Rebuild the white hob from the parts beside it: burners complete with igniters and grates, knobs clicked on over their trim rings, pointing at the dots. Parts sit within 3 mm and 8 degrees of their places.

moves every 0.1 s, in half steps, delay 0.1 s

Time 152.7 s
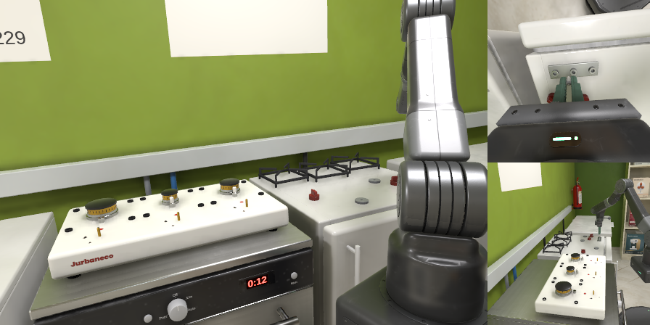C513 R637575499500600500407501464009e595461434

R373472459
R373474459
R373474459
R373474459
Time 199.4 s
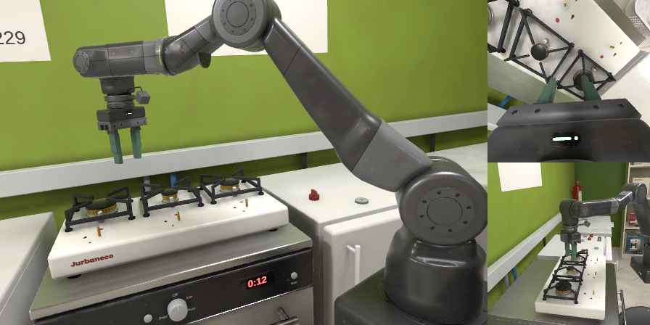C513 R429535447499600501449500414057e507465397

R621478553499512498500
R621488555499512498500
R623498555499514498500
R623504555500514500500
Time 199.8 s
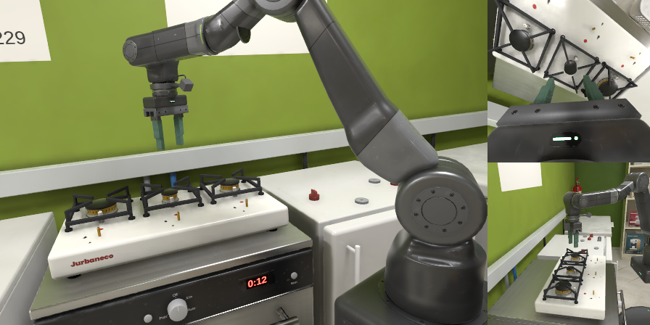C513 R454533459499600500441500419057e524455400

R623510555502512499500
R621514555502512499500
R621516553499512498500
R621520553499512498500
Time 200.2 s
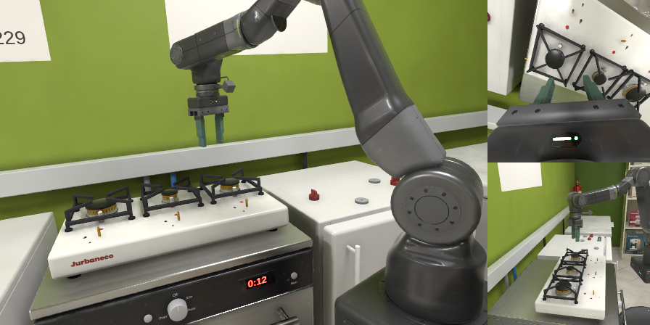C513 R480536470499600500434500425057e537449402

R621522553500512500500
R619526554500512500500
R619528554501512498500
R619530554501512498500
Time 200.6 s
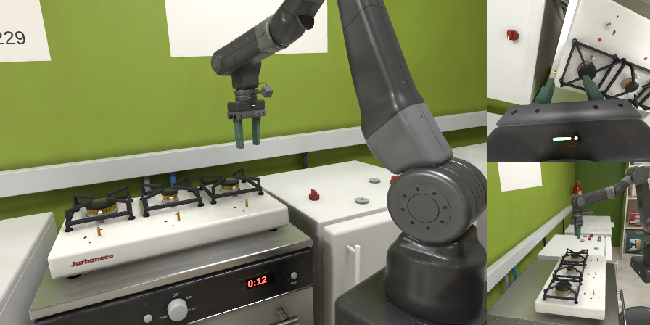C513 R505541482499600500428500431057e546448406

R618530552500512500500
R618532552500514500500
R616534553501514498500
R616536551501512498500
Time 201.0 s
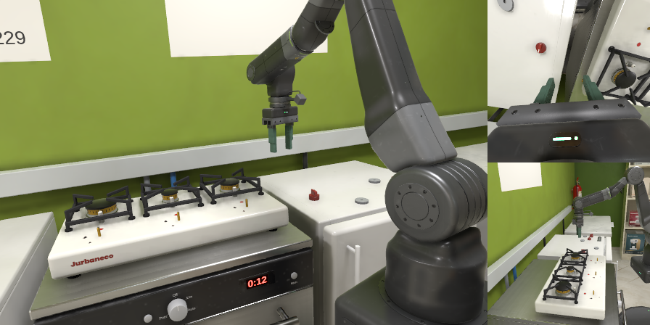C513 R530549493499600500421499438057e553449413

R616538551502512499500
R616538551500512500500
R614538551499512498500
R614540551501512498500
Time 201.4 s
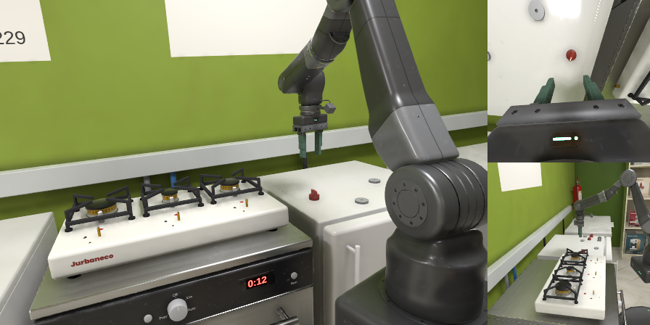C513 R555557504499600500416499445057e560453424

R614542551502512499500
R614544551502512499500
R614544551501512498500
R611544550499514498500
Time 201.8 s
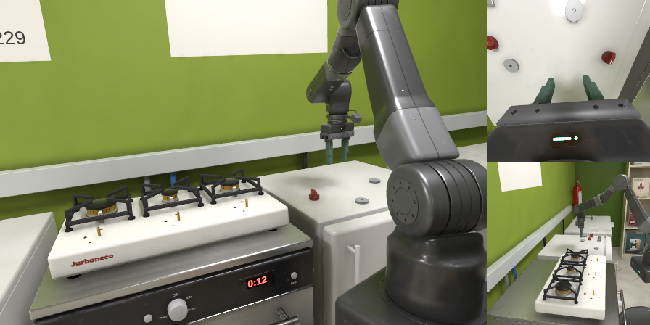C513 R580567515500600500412500453057e569460436

R611546548500514500500
R609548549502512499500
R603546544502510499500
R591544539502510499500
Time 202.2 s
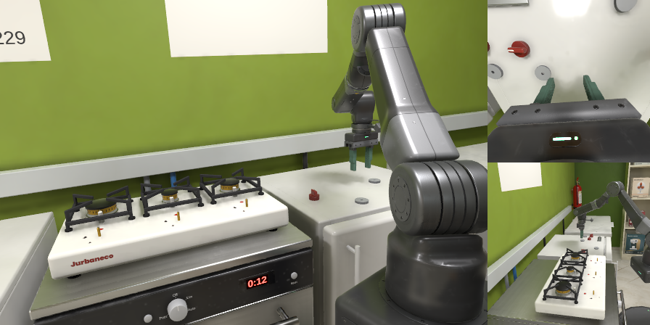C513 R603577526499600500408499461057e580472449

R567536530
R541526519501502498500
R519512507
hold
